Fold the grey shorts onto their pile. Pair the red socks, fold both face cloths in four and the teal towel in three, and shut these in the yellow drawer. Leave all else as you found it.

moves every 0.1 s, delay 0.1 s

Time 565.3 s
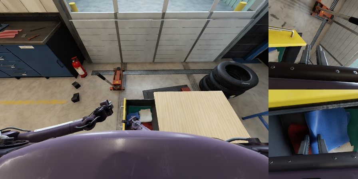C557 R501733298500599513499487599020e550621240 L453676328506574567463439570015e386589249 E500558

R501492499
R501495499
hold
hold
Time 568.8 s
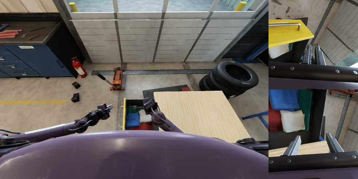C557 R531669324500589545477456587072e588615229 L455682322542564564475440576008e381584247 E500558

R537480508504493496504 L504508492501512492500
R538481508503492495500 L505509491500512492500
R538482509503491495504 L505509491499512493503
R539483509503491494500 L506509491498511493503
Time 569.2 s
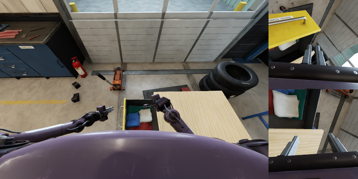C557 R547660328499587549463454581080e585614218 L456686319560558555483443580008e382585248 E500558

R541483508503491494504 L507510491498511492503
R542484508503490494500e471507494 L508510492499512492503
R542486507502490494504e472508504 L507510492499512492495
R543487507502491494500e475509512 L509510492498512492500
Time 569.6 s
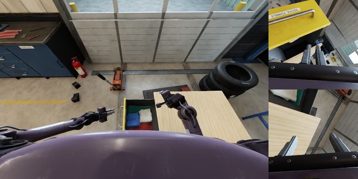C557 R565653332500585553447455572088e573617215 L459691315576551541490446584006e385589252 E500558

R542489506502491494500 L509510492498511493500
R534492505502492495500 L507508493499509495500
R524494503502495497500 L505506494499506496500
R513497500 L503502497500503498500
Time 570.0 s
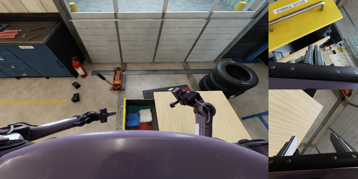C557 R579650334500583555437457564088e567619221 L462694313584545530497448586003e390593256 E500558

R504499499500499500503
L500499499500500500500
hold
hold
